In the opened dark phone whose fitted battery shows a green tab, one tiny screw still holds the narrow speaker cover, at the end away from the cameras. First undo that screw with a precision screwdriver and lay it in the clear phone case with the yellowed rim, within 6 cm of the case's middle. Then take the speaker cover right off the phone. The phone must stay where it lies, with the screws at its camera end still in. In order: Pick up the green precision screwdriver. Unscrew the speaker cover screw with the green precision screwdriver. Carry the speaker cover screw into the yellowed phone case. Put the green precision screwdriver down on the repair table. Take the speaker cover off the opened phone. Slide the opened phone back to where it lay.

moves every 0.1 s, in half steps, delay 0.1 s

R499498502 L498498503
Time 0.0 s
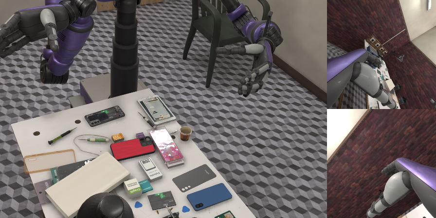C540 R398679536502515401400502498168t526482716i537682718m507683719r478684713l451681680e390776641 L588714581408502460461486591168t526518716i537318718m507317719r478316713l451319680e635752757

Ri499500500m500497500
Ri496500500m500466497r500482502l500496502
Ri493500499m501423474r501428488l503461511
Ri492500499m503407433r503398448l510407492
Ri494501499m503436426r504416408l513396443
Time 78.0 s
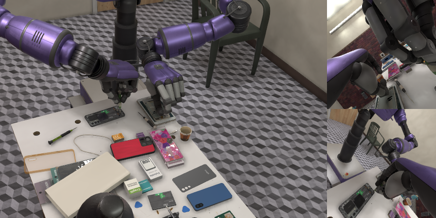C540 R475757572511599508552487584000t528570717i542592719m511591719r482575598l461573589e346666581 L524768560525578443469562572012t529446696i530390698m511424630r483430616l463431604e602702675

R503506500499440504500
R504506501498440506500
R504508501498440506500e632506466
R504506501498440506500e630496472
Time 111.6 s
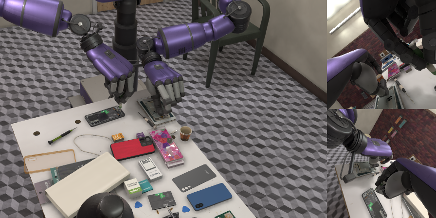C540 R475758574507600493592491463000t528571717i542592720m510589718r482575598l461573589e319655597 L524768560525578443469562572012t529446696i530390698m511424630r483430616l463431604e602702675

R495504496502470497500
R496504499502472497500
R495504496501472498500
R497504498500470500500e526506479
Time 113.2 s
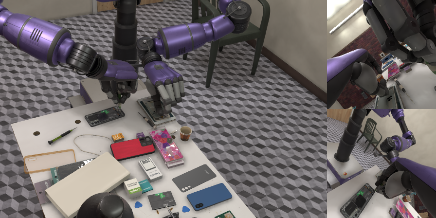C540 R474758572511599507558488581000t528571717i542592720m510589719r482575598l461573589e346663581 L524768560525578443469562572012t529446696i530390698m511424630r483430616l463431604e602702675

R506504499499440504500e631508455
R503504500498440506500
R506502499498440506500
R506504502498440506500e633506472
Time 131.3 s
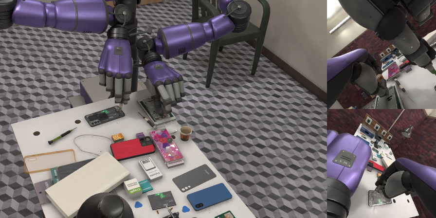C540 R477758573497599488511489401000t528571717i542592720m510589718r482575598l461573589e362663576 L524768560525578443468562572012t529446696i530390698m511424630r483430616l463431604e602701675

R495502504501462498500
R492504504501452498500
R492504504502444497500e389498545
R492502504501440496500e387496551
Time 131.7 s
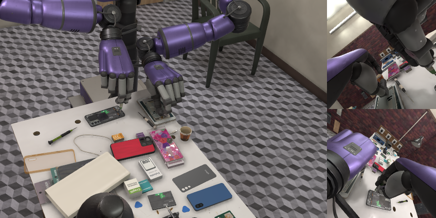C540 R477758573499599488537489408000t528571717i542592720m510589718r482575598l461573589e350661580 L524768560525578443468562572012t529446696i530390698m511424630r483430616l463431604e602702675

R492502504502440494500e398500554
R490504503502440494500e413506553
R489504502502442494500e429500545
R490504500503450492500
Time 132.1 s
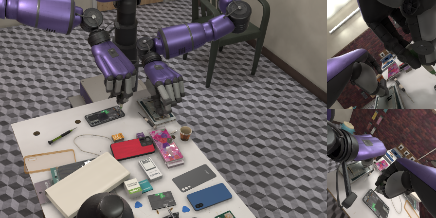C540 R477758574503599490576491435000t528571717i542592720m510589718r482575598l461573589e328659590 L524768560525578443468562572012t529446696i530390698m511424630r483430616l463431604e602702675

R493504500503456492500
R494502498502460494500
R493502500501466496500
R496504499501470496500e513478492
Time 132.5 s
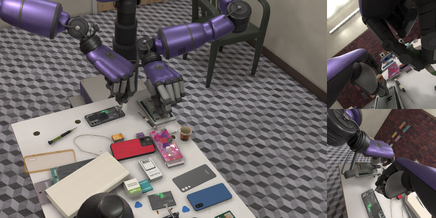C540 R476758574508599493594490468000t528572717i542592720m510589718r482575598l461573589e319656597 L524768560525578443469562572012t529446696i530390698m511424630r483430616l463431604e602702675

R496504499502470497500
R495502496501472498500
R497502498500472500500e528504479
R497504500502472501500e528522476
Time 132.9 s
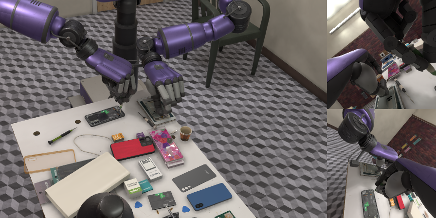C540 R476758574511599495599489492000t528572717i542592720m510589718r482575598l461573589e319653598 L524768560525578443469562572012t529446696i530390698m511424630r483430616l463431604e602702675

R497504500503472500500
R497504500501468498500e531538476 Le502504501
R497504500501462498500
R497504500503458500500
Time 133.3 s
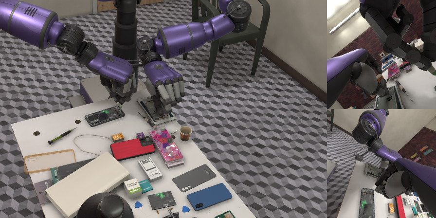C540 R475758574512599497598489516000t528572717i542592720m510589718r482575598l461573589e321658596 L524768560525578443469562572012t529446696i530390698m511424630r483430616l463431604e602701675

R498504499502452501500
R498504499502446501500
R500502497502442501500
R501502498502442504500e602514444
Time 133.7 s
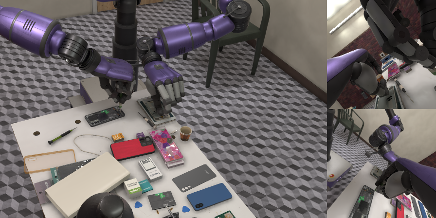C540 R475758573513599502585488551000t528572717i542592720m510589718r482575598l461573589e329663590 L524768560525578443469562572012t529446696i530390698m511424630r483430616l463431604e602701675

R503502500502442504500
R501502498499440504500e623510445
R501504498499440504500
R503502500499440504500e625506456
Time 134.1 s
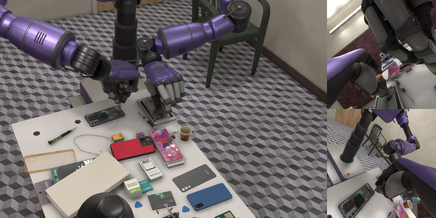C540 R475758573512599508553487584000t528572717i542592720m510589718r482575598l461573589e346665581 L524768560525578443469562572012t529446696i530390698m511424630r483430616l463431604e602701675

R503502500498440506500
R504502498497440508500
R506502499498440506500e630498472
R504502501498442506500e632486476
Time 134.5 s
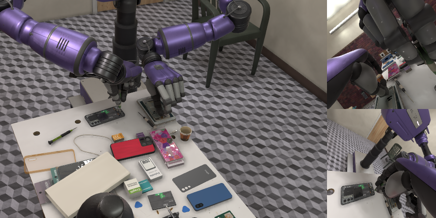C540 R475758572507599512504487599000t528572717i542592720m510589718r482575598l461573589e371665574 L524768560525578443469562572012t529446696i530390698m511424630r483430616l463431604e602701675

R504502501496448505500
R503502502496454505500
R502502501496466505500e579502494
R502502501496476505500
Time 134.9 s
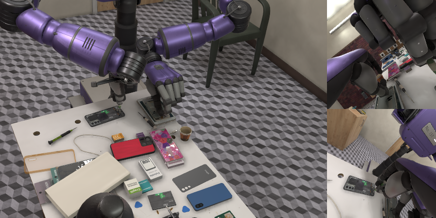C540 R475758572502599513471488595000t528572717i542592720m510589719r482575598l461573589e383663572 L524768560525578443468562572012t529446696i530390698m511424630r483430616l463431604e602701675

R500502503498486503500
hold
R499498502
R499494502
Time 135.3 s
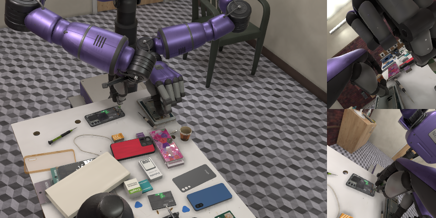C540 R475758572499599512460489591000t528572717i542592720m510589718r482575598l461573589e388662571 L524768560525578443469562572012t529446696i530390698m511424630r483430616l463431604e602701675

R499492502
R499488502
R499488502
R500492503
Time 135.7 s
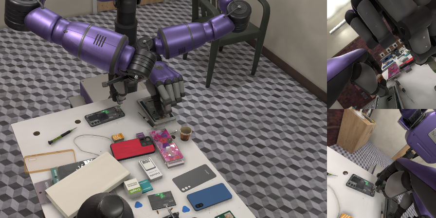C540 R475756572499599512460489591000t528572717i542592720m510589718r482575598l461573589e388661571 L524768560525578443469562572012t529446696i530390698m511424630r483430616l463431604e602701675

R498496503500512500500
R498496503500526500500e498508499
R496496502500544500500
R495494504500560500500
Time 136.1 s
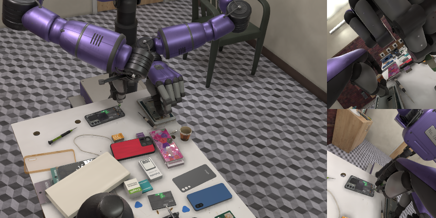C540 R475755572500599511473489596000t528572717i542592720m510589718r482575598l461573589e382661572 L524768560525578443469562572012t529446696i530390698m511424630r483430616l463431604e602702675

R494494505501574498500
R492494504502586497500
R494492505504592495500e376520532
R495490504503592492500e375510541
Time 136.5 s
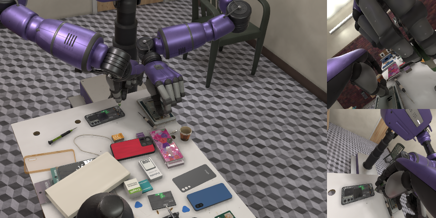C540 R475755572503600509531491594000t528572717i542592720m510589718r482575598l461573589e357662577 L524768560525578443469562572012t529446696i530390698m511424630r483430616l463431604e602701675

R495490504502588491500e380506548
R495492506502582491500e390506550
R495494506502576491500e406504549
R496492505502564491500e430500540
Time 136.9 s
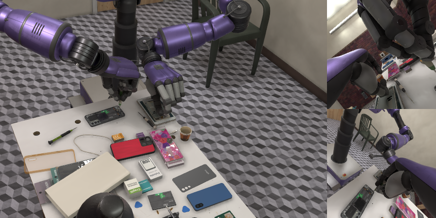C540 R475754573508600505583491555000t528572717i542592720m510589718r482575598l461573589e331660589 L524768560525579443469562572012t529446696i530390698m511424630r483430616l463431604e602702675

R496490505499550492500
R497498508499542494500
R499496504499538494500
R498496506501538496500
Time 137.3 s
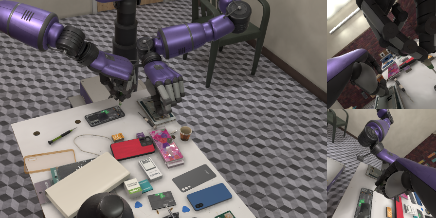C540 R475754573511599501597489522000t528572717i542592720m510589718r482575598l461573589e322659595 L524768560525578443469562572012t529446696i530390698m511424630r483430616l463431604e602702675

R498494506500538497500e494490505
R500496507498534499500
R502496507498532499500
R500500507498532499500
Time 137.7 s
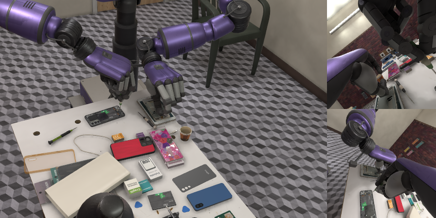C540 R475753573512599498599488493000t528572717i542592720m510589718r482575598l461573589e317656599 L524767560525578443469562572012t529446696i530390698m511424630r483430616l463431604e602701675

R500500507498532499500
R500498507498532499500
R501498506500536500500
R502498504500540500500
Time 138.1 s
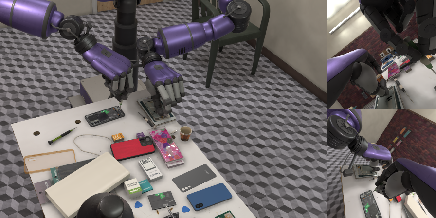C540 R475753573512599496594487467000t528572717i542592720m510589718r482575598l461573589e315658600 L524768560525578443469562572012t529446696i530390698m511424630r483430616l463431604e602701675

R502500507499540502500
R502500507499538502500
R504500505499542502500
R504500505499552502500e583504442
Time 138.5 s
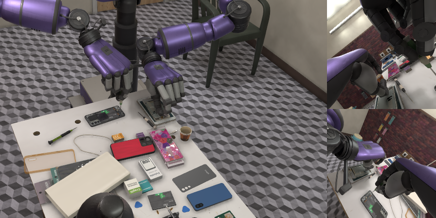C540 R476753574511599493578487439000t528572717i542592720m510589718r482575598l461573589e318661597 L524768560525578443469562572012t529446696i530390698m511424630r483430616l463431604e602701675

R504500505498560503500
R506500505499562504500
R506502505501564506500e650502422
R506502502500560507500e659502431
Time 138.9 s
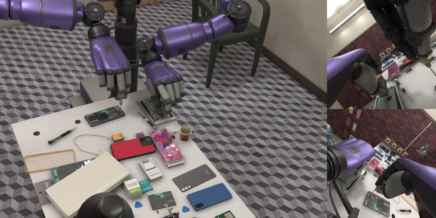C540 R476753574510599488543485411000t528572717i542592720m510589718r482575598l461573589e335663587 L524768560525578443468562572012t529446696i530390698m511424630r483430616l463431604e602701675

R508500503500548510500
R504500505500532510500
R502500504498514509500
R500500503
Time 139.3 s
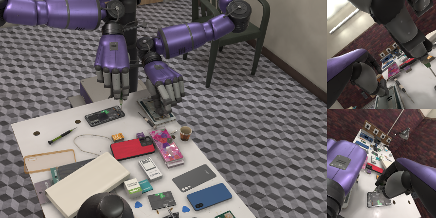C540 R476753574504599487507486401000t528572717i542592720m510589718r482575598l461573589e358664577 L524768560525578443468562572012t529446696i530390698m511424630r483430616l463431604e602701675

hold
hold
R499504502502500501500
R499512502
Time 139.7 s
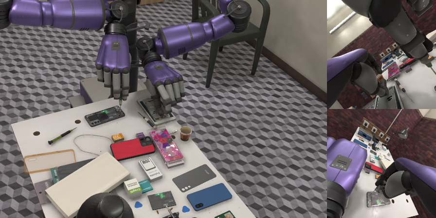C540 R476753574501599486506486401000t528572717i542592720m510589718r482575598l461573589e362664576 L524768560525578443469562572012t529446696i530390698m511424630r483430616l463431604e602701675

R499516502e507506498
R500516503
R500510503
R499506502
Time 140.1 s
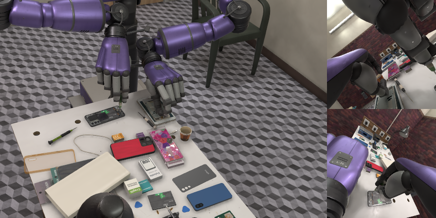C540 R476757573501599487506487401000t528572717i542592720m510589718r482575598l461573589e362665576 L524768560525578443469562572012t529446696i530390698m511424630r483430616l463431604e602702675

R499504502
R500504503
R500504503
R499506502
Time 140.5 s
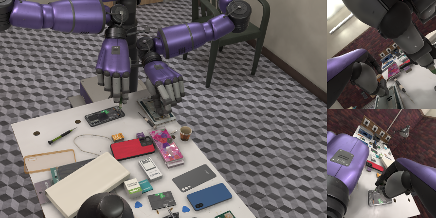C540 R477758574501599486506486401000t528572717i542592720m510589718r482575598l461573589e362666575 L524768560525578443468562572012t529446696i530390698m511424630r483430616l463431604e602702675

hold
hold
hold
R498506503500492500500
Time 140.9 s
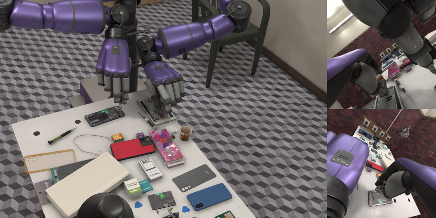C540 R477758573501599486506486401000t528572717i542592720m510589718r482575598l461573589e362666575 L524768560525578443469562572012t529446696i530390698m511424630r483430616l463431604e602702675

R498504503500482500500
R495504504500470500500
R493504502501462498500e420494527
R493504502502452497500
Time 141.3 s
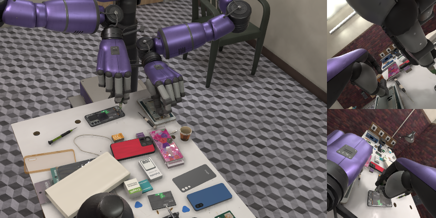C540 R477758573502599486527486405000t528572717i542592720m510589718r482575598l461573589e351664579 L524768560525578443469562572012t529446696i530390698m511424630r483430616l463431604e602701675

R493504502502444497500
R492502501501440496500e387498558
R492504501502440494500
R492504501503442492500
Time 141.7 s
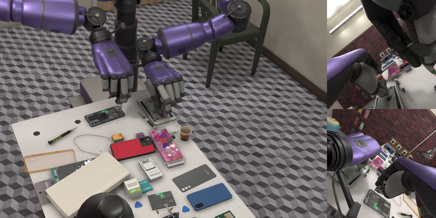C540 R476758574505599489562488422000t528572717i542592720m510589718r482575598l461573589e334662587 L524768560525578443469562572012t529446696i530390698m511424630r483430616l463431604e602701675

R490504500503446492500e435496544
R491504498502452491500e460490530
R494504498502460494500
R494504498501464496500
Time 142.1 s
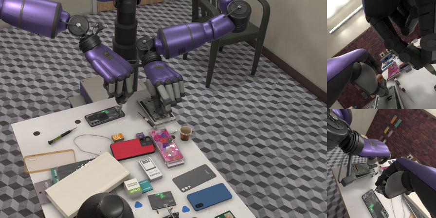C540 R476758574510599494590488457000t528572717i542592720m510588718r482575598l461573589e318658598 L524768560525578443469562572012t529446696i530390698m511424630r483430616l463431604e602701675

R494504498501466496500
R494504498502470497500e517478488 Le500508503
R495504496502474497500
R498504496501474498500
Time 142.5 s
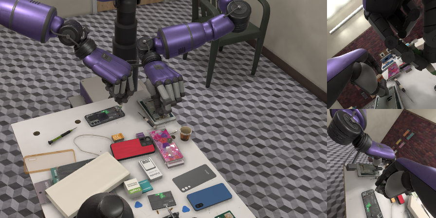C540 R475758574513599497597487479000t528572717i542592720m510588718r482575598l461573589e316656599 L524768560525578443469562572012t529446696i530390698m511424630r483430616l463431604e602702675

R498504499503474500500
R497504500502472501500e532512474
R497504500500470500500
R497504500501470498500e535528473
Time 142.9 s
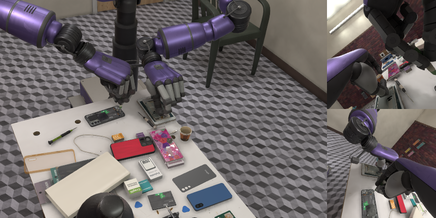C540 R475758573513599500599487504000t528572717i542592720m510588718r482575598l461573589e319656597 L524768560525578443469562572012t529446696i530390698m511424630r483430616l463431604e602702675

R498504499503466500500
R500504500502460501500
R501504498502454501500
R500504500502448501500
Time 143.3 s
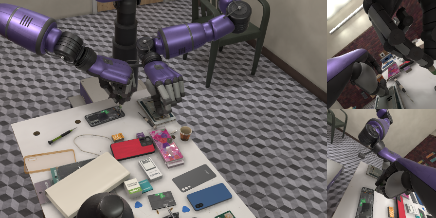C540 R475758573513599503594486530000t528572717i542592720m510588718r482575598l461573589e322660594 L524768560525578443469562572012t529446696i530390698m511424630r483430616l463431604e602702675

R500504500503442502500e596520442
R503504500503440502500
R506502499502440504500e619514441
R504502501499442504500
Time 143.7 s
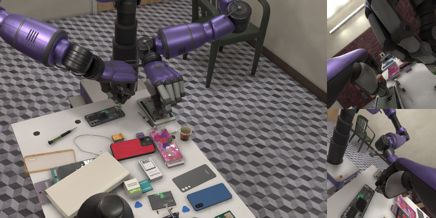C540 R475758572512599510572485568000t528572717i542592720m510588718r482575598l461573589e336664586 L524768560525578443468562572012t529446696i530390698m511424630r483430616l463431604e602702675

R504502501499442504500e631508448
R503504502501440506500
R504500498498440506500e635508459
R504500501498440506500
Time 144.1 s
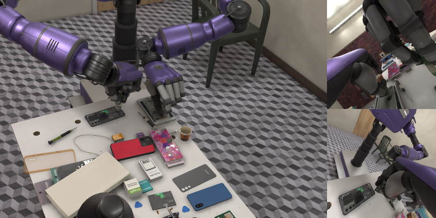C540 R475758572507599514534484593000t528572717i542592720m510589718r482575598l461573589e356665577 L524768560525578443468562572012t529446696i530390698m511424630r483430616l463431604e602702675

R505500504496440505500e636500472
R506500502496440505500e637492477
R504500501495442506500e629490484
R502500504497448508500
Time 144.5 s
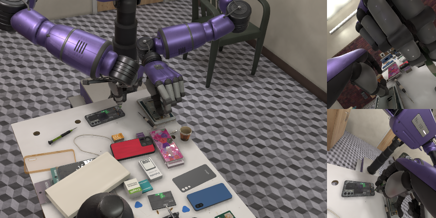C540 R476758572501599515489485598000t528572717i542592720m510588718r482575598l461573589e377663572 L524768560525578443469562572012t529446696i530390698m511424630r483430616l463431604e602702675

R503498502496458505500e594500495
R502500504498470503500
R500500503498480503500
hold
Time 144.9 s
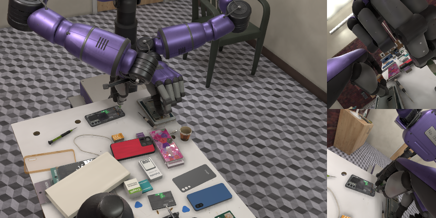C540 R476758572496599514462486591000t528572717i542592720m510588718r482575598l461573589e391661571 L524768560525578443469562572012t529446696i530390698m511424630r483430616l463431604e602702675

R500498503
R500494503499500502500
R499490502
R499488502
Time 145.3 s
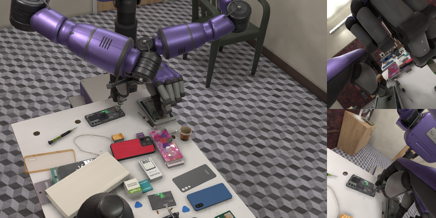C540 R476758572494599513460486590000t528572717i542592720m510588718r482575598l461573589e393661571 L524768560525578443469562572012t529446696i530390698m511424630r483430616l463431604e602702675

R499488502
R499492502
R499494502500504500500
R498496503500518500500e508508499
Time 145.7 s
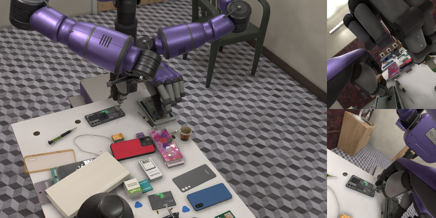C540 R476756572494599513461486591000t528572717i542592720m510588718r482575598l461573589e392660571 L524768560525578443468562572012t529446696i530390698m511424630r483430616l463431604e602702675

R496496502500534500500
R494494501500550500500
R494492501501564498500
R492494501501578496500
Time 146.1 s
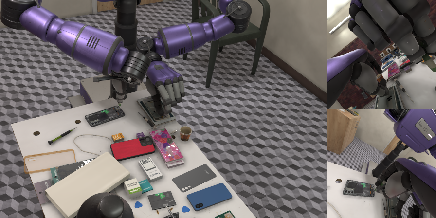C540 R476755572497599513495487599000t528572717i542592720m510588718r482575598l461573589e380661572 L524768560525578443469562572012t529446696i530390698m511424630r483430616l463431604e602702675

R492494501502586494500
R490492503502588494500e374514531
R490492503502588494500e373508540
R493490502502586491500e374508548
